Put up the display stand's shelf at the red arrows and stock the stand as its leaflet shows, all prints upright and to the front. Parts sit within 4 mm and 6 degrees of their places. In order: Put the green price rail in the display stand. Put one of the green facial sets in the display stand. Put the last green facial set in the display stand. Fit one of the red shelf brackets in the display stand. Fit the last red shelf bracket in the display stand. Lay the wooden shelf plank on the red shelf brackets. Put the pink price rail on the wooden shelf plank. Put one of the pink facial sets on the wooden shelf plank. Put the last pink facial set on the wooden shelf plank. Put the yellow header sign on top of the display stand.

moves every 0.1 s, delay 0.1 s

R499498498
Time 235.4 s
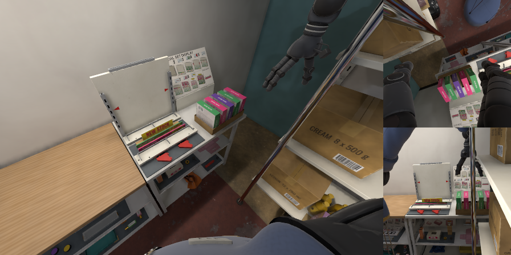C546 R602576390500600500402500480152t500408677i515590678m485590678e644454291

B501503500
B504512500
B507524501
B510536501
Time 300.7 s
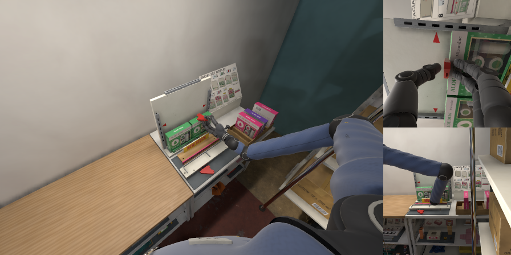C546 R526675438442500582501600500027t500475677i515524678m485524679e648597340

hold
R499498499t500505500i500496501m500495500
Ri500496501m500494500
Rt500506500i500495500m500494500
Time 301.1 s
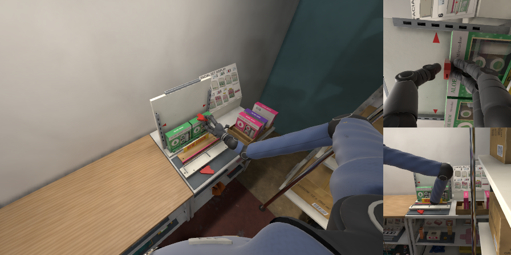C546 R526675438442500582501600500026t500476677i515524678m485523679e647598341

Rt500505500i500493500m500494500
Rt500505500m500494500
Rt500505500i500494500m500494500
Rt500501499i500498499m500498499
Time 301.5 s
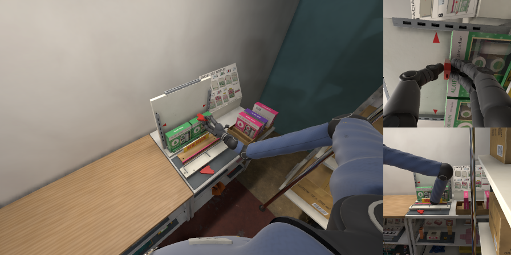C546 R526675438442500582501600500012t500482677i515517679m485517679e647598341

Rt500509496i500492497m500492497
Rt500518491i500486493m500485493
Rt500525488i500481492m500480491
Rt500523489
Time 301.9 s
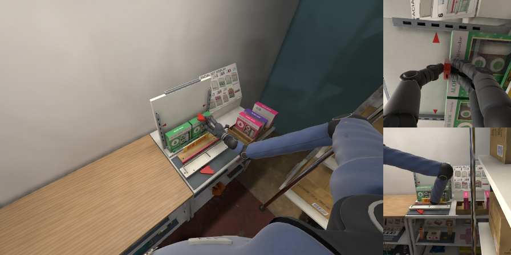C546 R526675438442500582501600500009t500484676i515515678m485515679e647598341

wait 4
R499498498
hold
R500498498
hold
hold
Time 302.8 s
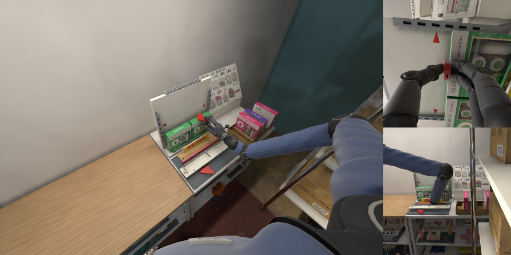C546 R526675438442500582501600500008t500484676i515515678m485515678e647597340

R499494499
R499490499
R500485498e504491500
R503482497498500501500e509485498
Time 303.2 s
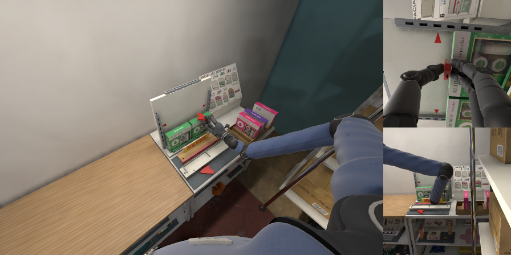C546 R526673438442500582501600500008t500484676i515515678m485515678e648597340

R510477494490500505500
R519474491480500509500
R522473490472502513500
R521474492467504515500
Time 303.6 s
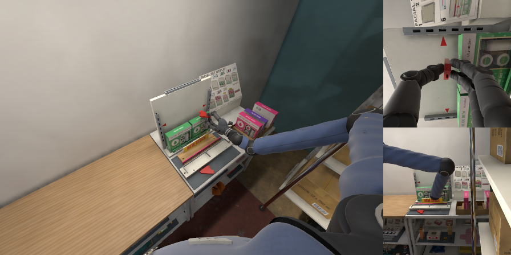C546 R531664436442509581493599485008t500484676i515515678m485515678e657586335

R518478497466505515500e528458475
R517482502466507514500e521462480
R516486507467509512500e514470486
R517488509467511511500e508475492
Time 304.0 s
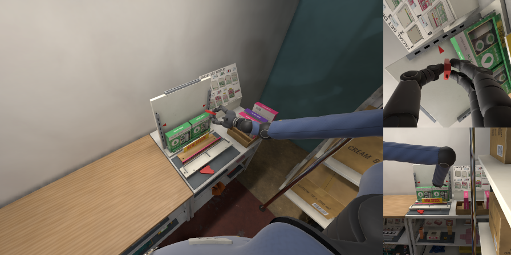C546 R539656435445534576468576443008t500484676i515515678m485515678e669569325

R516489512467513511500e501477501
R516492515467515511500e495480509
R512497519467518510500e487483520
R507503524467520508500
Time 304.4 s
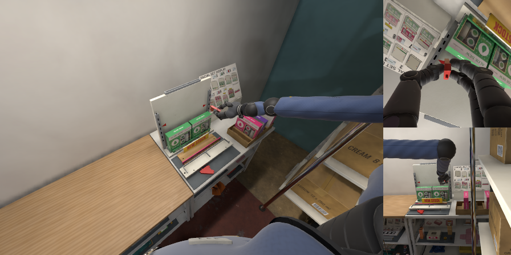C546 R547653440449558564444535425008t500484676i515515678m485515678e670560324

R500511526472518505500
R493518525480513503500
R490518519489507501500
R491512511496503500500
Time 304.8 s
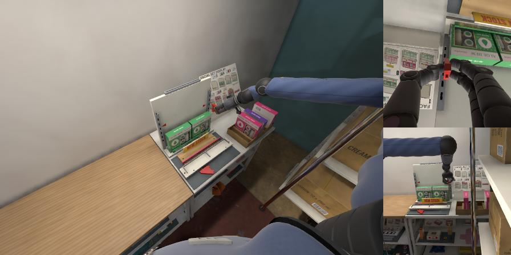C546 R548659450457575549424499435008t500484676i515515678m485515678e660557337

R495505504
hold
hold
R498499500
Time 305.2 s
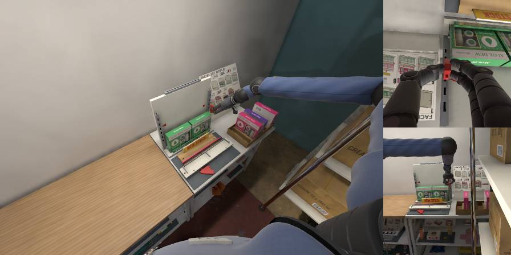C546 R546663454458577547423496437008t500484676i515515678m485515678e656558341

R497499502501501499500
R496499503
R496499502501501500500
R496499502501501500500
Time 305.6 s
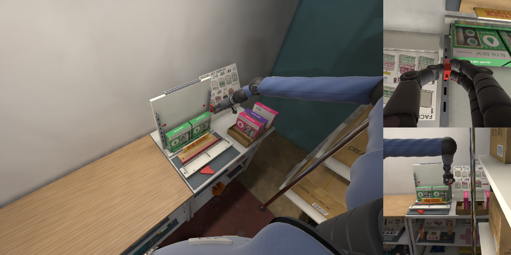C546 R545663455459577548422498437008t500484676i515515678m485515678e655558342

R496498502
R496497502501500500500
R497498502
R497498501
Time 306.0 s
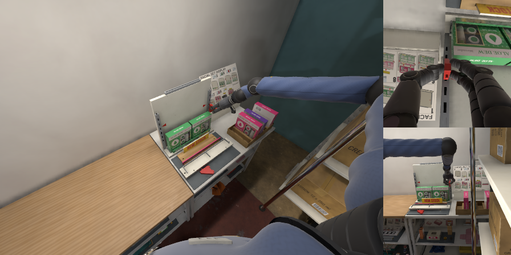C546 R544664456459577550422498438008t500484676i515515678m485515678e654559344

R497498501
R497498501
Re497499503
hold
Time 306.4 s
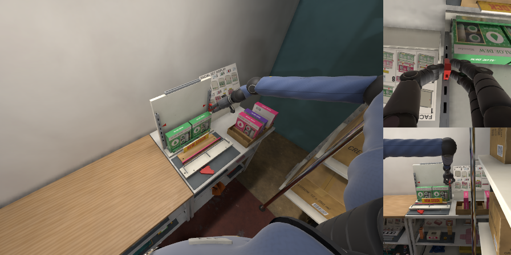C546 R543664458459576550422498438008t500484676i515515678m485515678e653559344

R499498499
hold
R499498499
hold
R498498500
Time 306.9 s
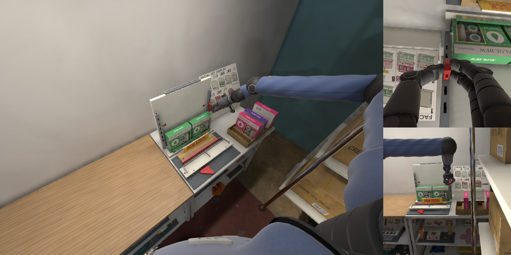C546 R543663458459576550422498438008t500484676i515515678m485515678e653558345

R497498500
R497498501
R497499502
R497500501
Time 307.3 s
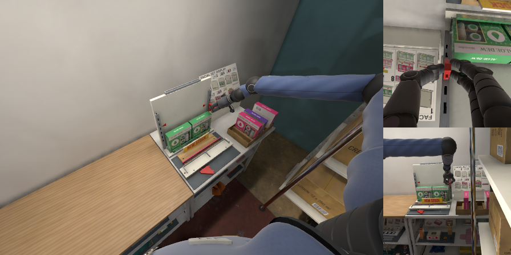C546 R542663459459576550422498438008t500484676i515515678m485515678e652558345

R498501500
R498502499
R498503499
R499504499
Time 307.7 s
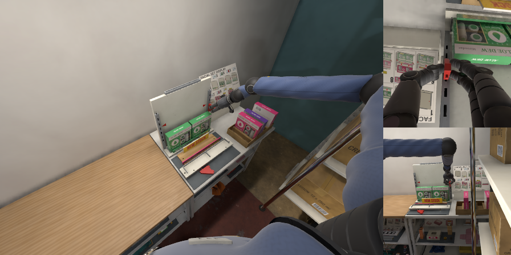C546 R542665459459576550422498438008t500484676i515515678m485515678e652559346

R499503499
R500501497
R501499496
R501499496
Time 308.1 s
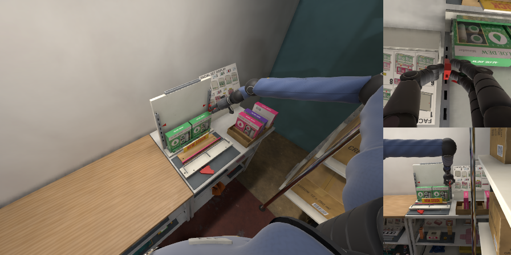C546 R542666459459576550422498438008t500484676i515515678m485515678e652560346

R502498495
hold
hold
R500497498
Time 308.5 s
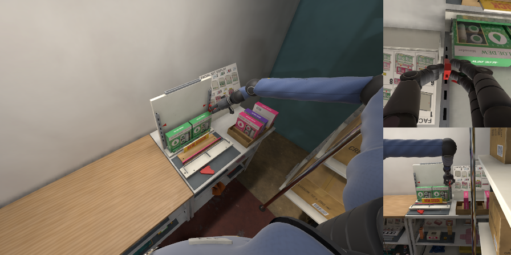C546 R543666458459576550422498438008t500484676i515515678m485515678e653560345

hold
hold
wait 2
R499498499
hold
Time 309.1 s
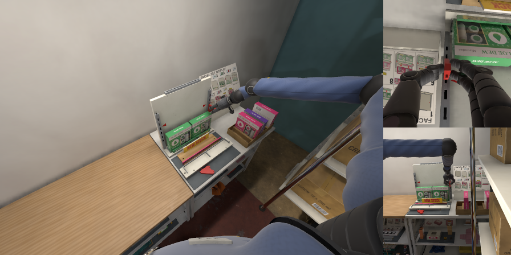C546 R542666459459576550422498438008t500484676i515515678m485515678e652559346

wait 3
Rt500512495i500490496m500489495
Rt500501500i500499500m500499500
Rt500499500i500501500m500501500
Rt500498500i500503500m500503500
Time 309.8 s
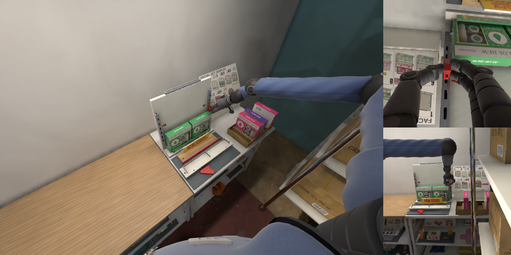C546 R542666459459576550422498438009t500484676i515515678m485515678e652559346

R499498498t500497499i500503499m500503499
Rt500495500i500506500m500506500
Rt500495500m500505500
Ri500503500
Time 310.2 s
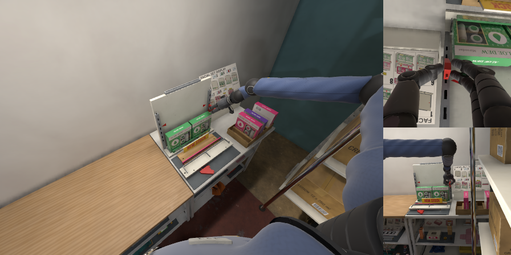C546 R542666459459576550422498438017t500480676i515519678m485519678e652559346

Rm500501500
hold
R501497497
R503494493
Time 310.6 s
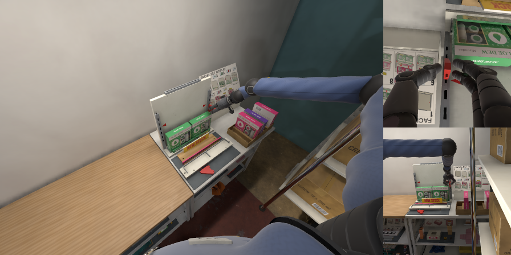C546 R542666459459576550422498438023t500476676i515522678m485522678e652559346

R506490489
R508485488
R510483485t500492500i500508500m500508500
R512485478t500484500i500516500m500516499
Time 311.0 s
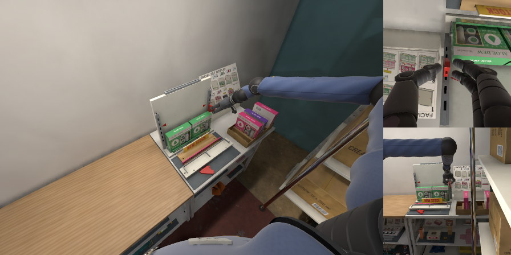C546 R546661455459576550422498438024t500476676i515522678m485522678e656558342

R513489467499501496500t500477500i500524500m500523499
R510494453499504489500t500477500i500524500m500524500e511488489
R502499443500507483500t500484500
R492504439504508479500
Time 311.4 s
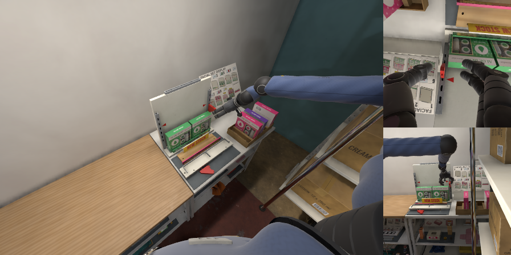C546 R551658438469580551419507441073t500451677i515547678m485547678e662554335

R485509438506508480500
R480513440507507486500e474503530
R478515442505505493500e475506526
R477515443502503499500e481509519
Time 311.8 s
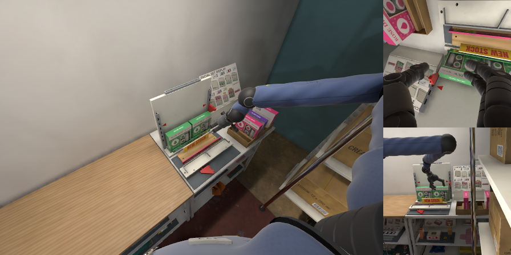C546 R546662413493579561418530452083t500446676i515552678m485552678e655554343

R478516443499501502500e486513512
R477516443497501504500e487514511
R476517443492501504500e483511515
R476519447483501502500e477503521
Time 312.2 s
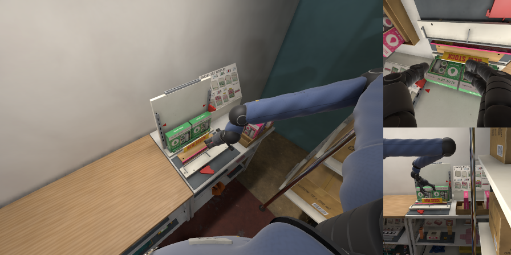C546 R536670388491580559415525453083t500446676i515552678m485552678e647559350

R479524455475501499500e472497522
R482526464468501495500e471500522
R486529471464501492500e468508521
R488536477463502490500e459515524
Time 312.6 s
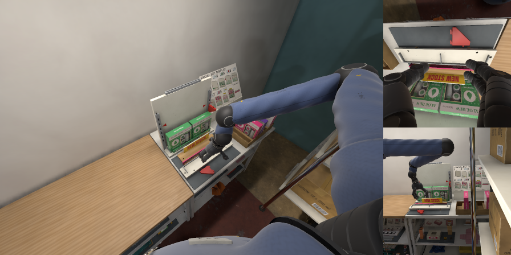C546 R528682370494596526415509448083t500446676i515552678m485552678e635560361

R489541482466502489500e454520525
R491541487478501492500e464525517
R494536492490500496500e479523508
R498525495
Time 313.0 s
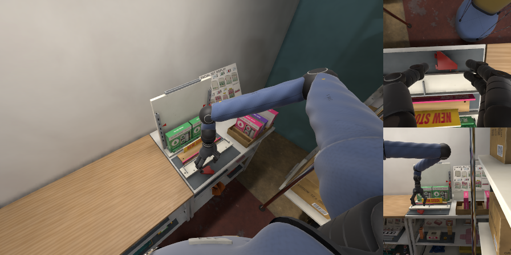C546 R525700361507599486415499448083t500446676i515552678m485552678e617568370

R499513497499500500500
R500505498
hold
R499499500
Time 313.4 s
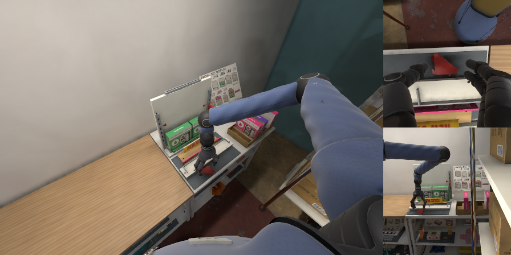C546 R525706361507598484415498448083t500446676i515552678m485552678e614573371

hold
hold
R499499499
R499504499
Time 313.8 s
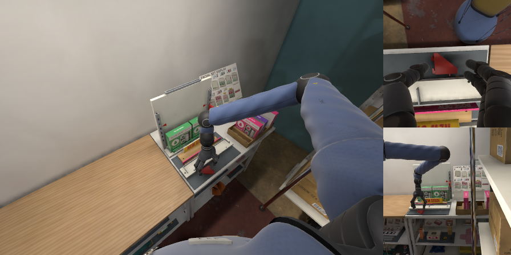C546 R525706361507598484415498448083t500446676i515552678m485552678e614573371

R499509500500501500500
R498514501
R498516501501501500500
R498515501
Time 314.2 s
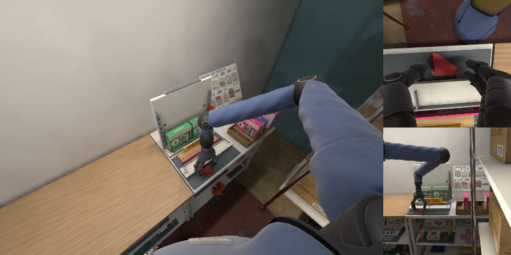C546 R524711362507598484414498449083t500446676i515552678m485552678e613575371

R499512499
R499509498
R499506499
hold
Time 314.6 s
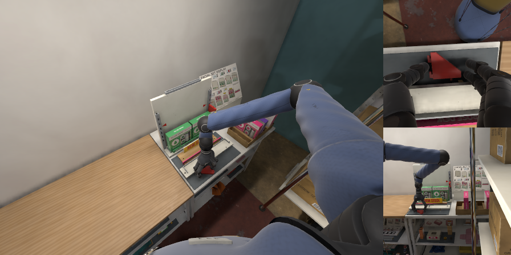C546 R524716362507599485414498449083t500446676i515552678m485552678e612579370

hold
hold
Rt500504500i500496500m500496500
Rt500512500i500488500m500488500
